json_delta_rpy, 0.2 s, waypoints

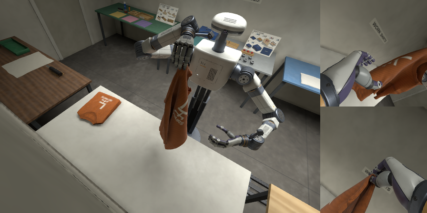R 514 -46 823, 62 20 -76, 72 23 65, 0, tips 16 41 124, 22 52 126, 4 48 126, -12 47 122, -28 49 110. L 493 215 498, -12 -99 0, -99 12 0, 70, tips 15 -4 124, 21 -90 126, 4 -89 125, -12 -90 121, -28 -92 108. Base. Camera 1016 132 1183, -56 -30 -77, -54 84 7

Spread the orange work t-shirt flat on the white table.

{"right": {"position": {"x": 19.8, "y": -3.4, "z": 1.0}, "rotation": {"roll": 0.0, "pitch": 0.0, "yaw": -6.0}, "thumb": {"thumb_x": 4.7, "thumb_y": 38.4, "thumb_z": -22.5}, "index": {"index_x": -3.4, "index_y": -24.0, "index_z": -12.4}, "middle": {"middle_x": 1.0, "middle_y": -11.2, "middle_z": -6.7}, "ring": {"ring_x": 0.0, "ring_y": 0.5, "ring_z": 0.0}, "little": {"little_x": 0.5, "little_y": 0.4, "little_z": 0.0}}, "left": {"position": {"x": 1.2, "y": -17.4, "z": -2.0}, "rotation": {"roll": 0.0, "pitch": 0.0, "yaw": 6.5}, "thumb": {"thumb_x": 0.0, "thumb_y": 0.7, "thumb_z": 0.1}, "index": {"index_x": -0.1, "index_y": -0.4, "index_z": -0.6}, "middle": {"middle_x": 0.0, "middle_y": -0.2, "middle_z": 0.0}, "little": {"little_x": 0.0, "little_y": 0.2, "little_z": 0.5}}}
